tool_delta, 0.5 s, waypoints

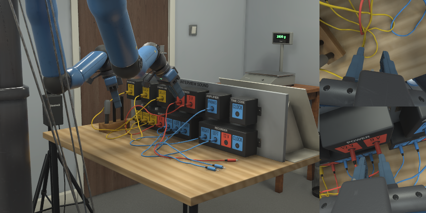R 77 291 1794, 51 79 34, 55 1 -83, 24. L -180 348 1880, 26 96 3, 11 0 -99, 34. Base. Camera 500, 0 19 98, 100 0 0

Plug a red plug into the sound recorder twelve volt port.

R487706509473482542504 L501500500500500500500 B500500500
